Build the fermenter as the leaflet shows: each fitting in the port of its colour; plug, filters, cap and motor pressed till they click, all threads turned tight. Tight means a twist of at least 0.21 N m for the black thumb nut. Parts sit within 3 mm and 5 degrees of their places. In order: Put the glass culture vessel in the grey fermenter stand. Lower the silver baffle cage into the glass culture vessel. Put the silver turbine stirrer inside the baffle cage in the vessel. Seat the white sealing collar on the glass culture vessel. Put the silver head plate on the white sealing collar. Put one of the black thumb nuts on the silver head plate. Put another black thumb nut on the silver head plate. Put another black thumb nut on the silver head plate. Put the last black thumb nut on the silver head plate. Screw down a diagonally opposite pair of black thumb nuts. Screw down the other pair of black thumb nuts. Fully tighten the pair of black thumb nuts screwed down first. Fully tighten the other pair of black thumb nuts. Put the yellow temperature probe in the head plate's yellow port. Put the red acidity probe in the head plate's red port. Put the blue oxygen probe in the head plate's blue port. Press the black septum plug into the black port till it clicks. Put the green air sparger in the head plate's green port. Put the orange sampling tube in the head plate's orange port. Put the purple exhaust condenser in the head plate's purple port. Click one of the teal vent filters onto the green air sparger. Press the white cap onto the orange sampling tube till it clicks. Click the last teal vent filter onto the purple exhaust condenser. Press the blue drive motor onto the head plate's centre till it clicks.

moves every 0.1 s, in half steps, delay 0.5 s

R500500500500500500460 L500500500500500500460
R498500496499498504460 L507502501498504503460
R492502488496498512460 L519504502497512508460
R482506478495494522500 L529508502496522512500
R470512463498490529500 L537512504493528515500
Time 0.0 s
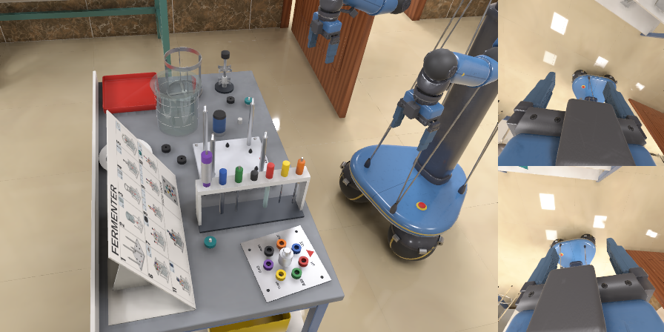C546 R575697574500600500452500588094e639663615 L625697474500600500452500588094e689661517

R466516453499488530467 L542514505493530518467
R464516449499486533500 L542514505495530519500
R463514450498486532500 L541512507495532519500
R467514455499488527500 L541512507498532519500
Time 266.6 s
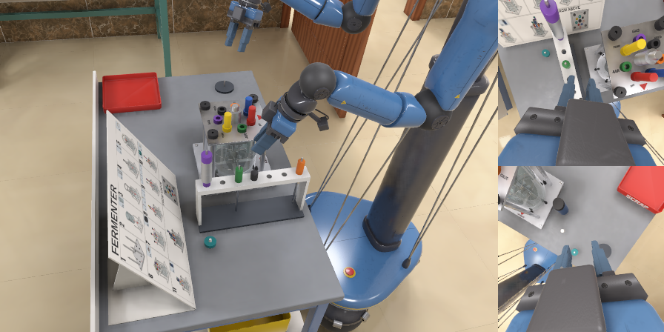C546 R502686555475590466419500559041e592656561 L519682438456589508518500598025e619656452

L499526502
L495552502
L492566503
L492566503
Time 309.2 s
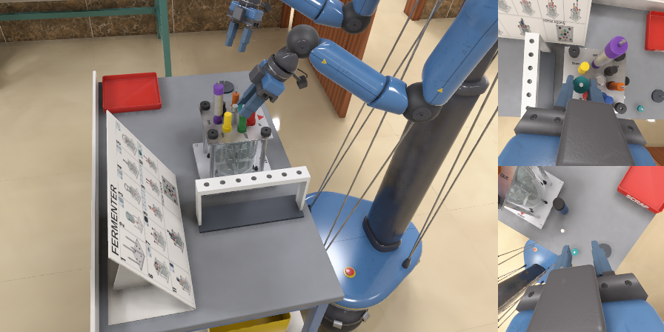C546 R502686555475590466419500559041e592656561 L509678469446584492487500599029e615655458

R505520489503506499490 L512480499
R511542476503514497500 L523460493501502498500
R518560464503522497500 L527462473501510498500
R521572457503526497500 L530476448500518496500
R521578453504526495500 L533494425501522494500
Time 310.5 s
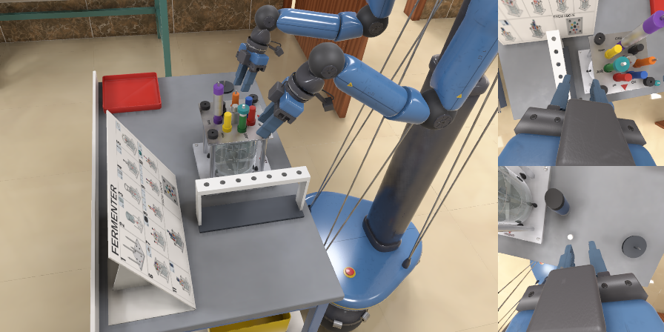C546 R509714539472594480443500582031e605656559 L522675446451587506511500599040e623656454

L529520430496520494500
L524514447497516497500
L516508465498510499500
L508506482
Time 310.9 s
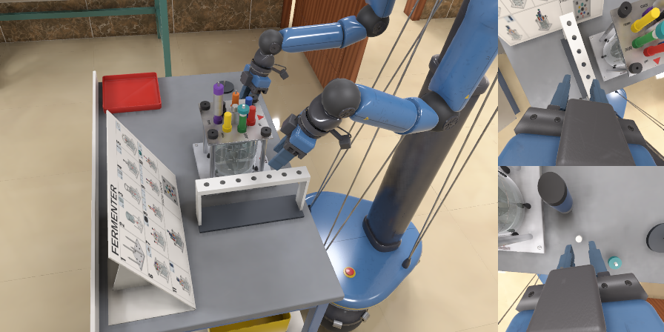C546 R513726532472595486455500589031e606656560 L531681426457589515531499595040e623656451

hold
hold
hold
hold
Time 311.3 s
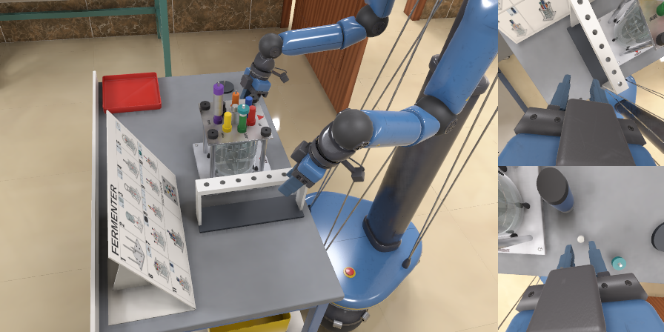C546 R513728531472595487456500590031e605656559 L537685411462590519544500590040e620656447

R495514496500502500500
R490530493
R488538492
R487538494
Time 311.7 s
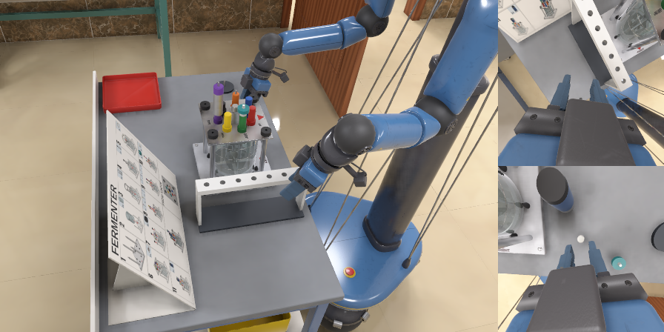C546 R513727531472595487456500590031e605656559 L537685411462590519544500590040e620656446

R491530496
R495520498498500499500
R498510499
hold
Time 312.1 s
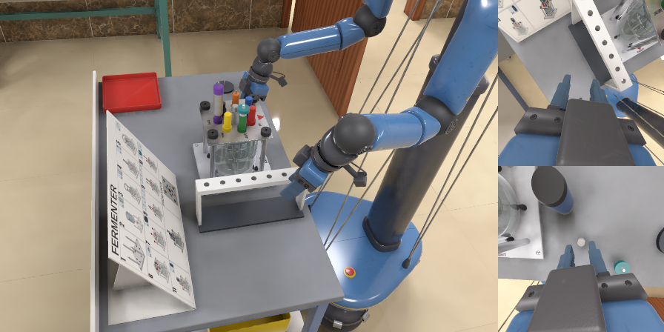C546 R511732530472595487457500590031e603656559 L537685411462590519544500590040e620656447

hold
R500500500500500500470
hold
hold
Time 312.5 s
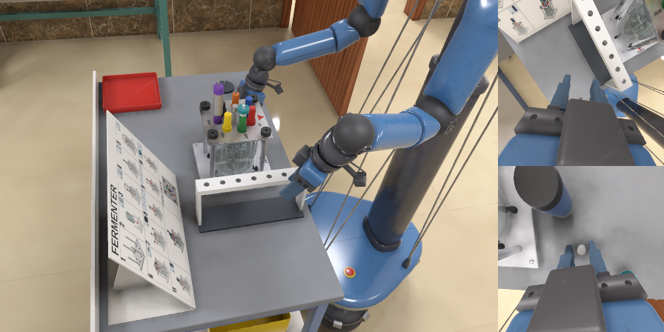C546 R509738529472595486457501590031e599656558 L537685411462590519544500590040e620656447

hold
hold
hold
hold
hold
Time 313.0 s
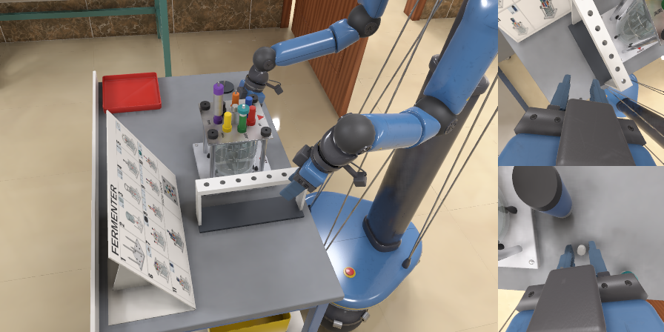C546 R509738529472595486457501590018e599656558 L537685411462590519544500590040e620656447

R500474496
R500444491
R498422479
R497410468
R496406461
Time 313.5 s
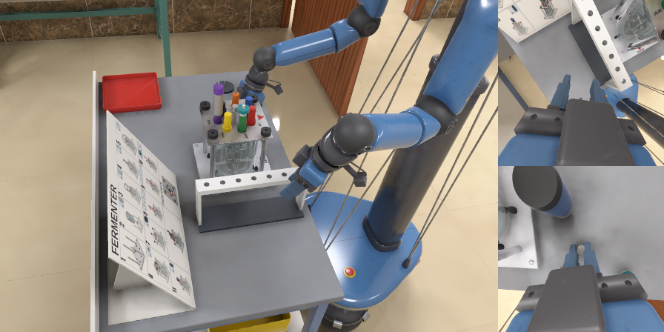C546 R509738529472595486457501590015e599656558 L537685411462590519544500590040e620656447

R494406456
R493406453
R492406450
R493406451
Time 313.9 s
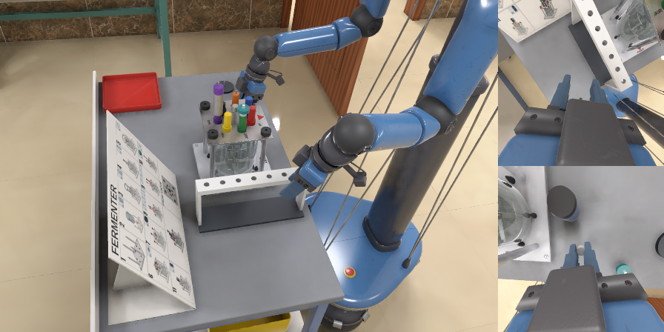C546 R509725526472595486457500590015e601656558 L537685411462590519544500590040e620656447

R493408451
R493410447
R491414441
R491430437
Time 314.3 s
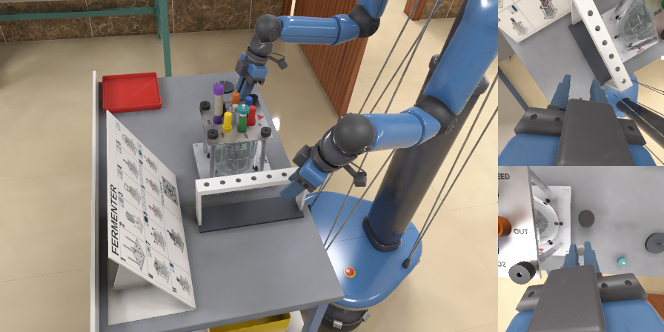C546 R508704516472595486457500590015e598656557 L537685411462590519544500590040e620656447

R491450437
R493476447
R494494460
R496500479
